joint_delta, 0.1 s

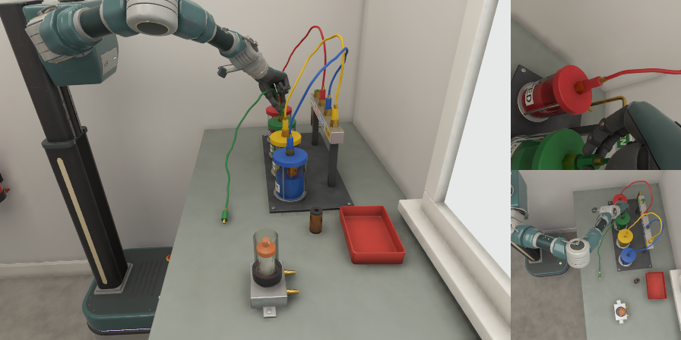R joints 106 31 -125 97 66 -26 13, 621 -25 987, 36 -16 -92, 43 90 1, 9, tips 14 32 124, 24 56 125, 6 56 124, -10 40 60, -21 40 54. Torso joints 744. Base. Camera 539 -1080 1356, 0 87 -49, 100 -2 -5

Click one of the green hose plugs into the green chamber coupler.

R493495502449704515334491t502516495i499494498m500494498r500501498l500500499 B500500500
